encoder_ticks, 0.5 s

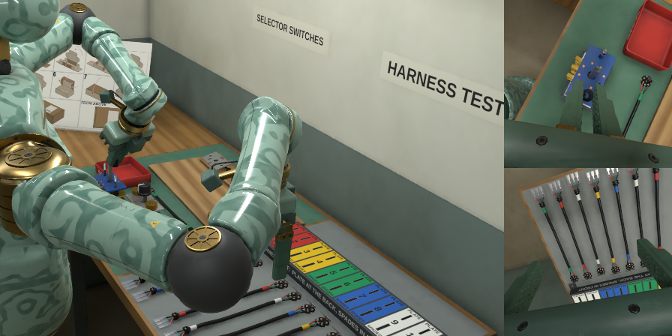R joints 102 72 -80 124 145 -127 98, 380 -322 234, 0 0 -100, 0 100 0, 110. L joints 117 41 -119 127 142 -125 53, 338 271 155, -17 51 -85, 95 30 -1, 12. Torso joints 333. Base. Camera -77 -1044 764, 47 78 -41, 87 -49 6
3214,2867,1138,3456,3696,607,3164,110,3382,2514,690,3498,3663,629,2646,12,333,0,0,2048

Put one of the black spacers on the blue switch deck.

3213,2866,1138,3455,3696,607,3164,110,3315,2506,685,3484,3588,657,2646,9,333,0,0,2048
